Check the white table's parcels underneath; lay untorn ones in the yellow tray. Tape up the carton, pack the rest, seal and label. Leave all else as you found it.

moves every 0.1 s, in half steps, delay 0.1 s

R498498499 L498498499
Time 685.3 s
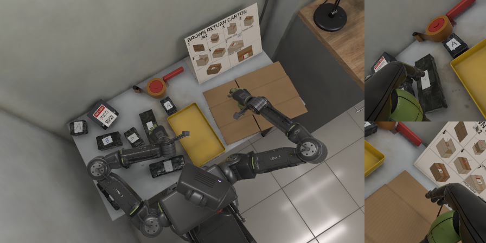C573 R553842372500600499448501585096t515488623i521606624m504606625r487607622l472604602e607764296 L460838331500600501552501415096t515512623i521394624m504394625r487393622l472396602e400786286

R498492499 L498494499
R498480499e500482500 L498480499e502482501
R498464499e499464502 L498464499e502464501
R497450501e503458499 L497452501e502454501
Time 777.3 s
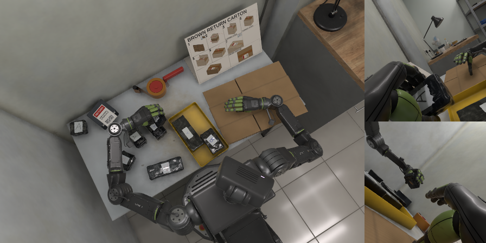C573 R548854368417556503445418484096t515486621i521606624m504606625r487607622l472604602e637844310 L454829354566571526440570460054t515490624i521420625m503421625r487422622l472412610e413820262

L451510480495500513500e496500491
L422518468491500523500e488482486
L401524460489502531500e483464481
Rt501498499 L389528455488500532500
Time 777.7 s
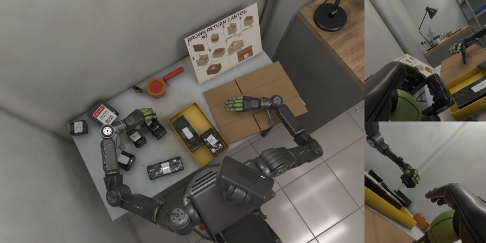C573 R548855368417556503445418484096t515486621i521606624m504606625r487607622l472604602e637844310 L441833349556580522432559457054t515490624i521420625m503421625r487422622l472412610e412819260

L388528454487500534500
L388530454486502536500
L388530454486502536500
L389530455487500534500e494464506
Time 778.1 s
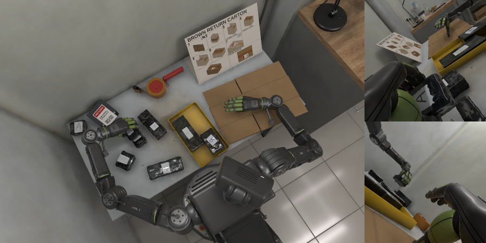C573 R548855368417556503445418484096t515486620i521606624m504606625r487607622l472604602e637844310 L415841339534593513420536452054t515490624i521420625m503421625r487422622l472412610e409812258

L389528455487500534500
L392530455487500534500t499463491i499519497m501513497
L401536460488500532500
L427552471490502524500
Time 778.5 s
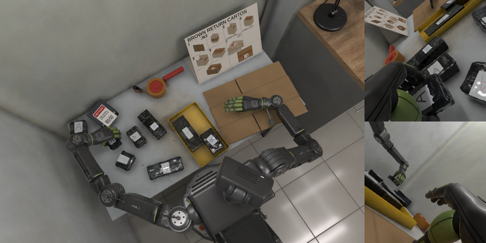C573 R548855368417556503445418484096t515486620i521606624m504606625r487607622l472604602e637844310 L390848328510599504414510449054t514489624i521420625m504421625r487421622l472412610e409806260

L458564485495502516500
L482570494497500510500
L495566497
L501548498
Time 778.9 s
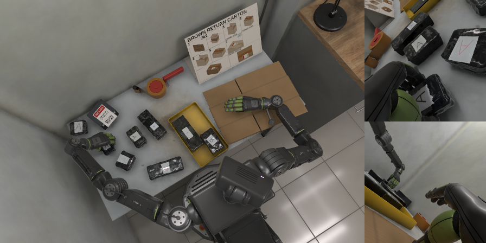C573 R548855368417556503445418484096t515486620i521606624m504606625r487607622l472604602e637844310 L382863325500600499414500449054t514489624i521421625m504421625r487421622l472412610e412807266

L500526500
Rt502499500 L502510501
hold
hold
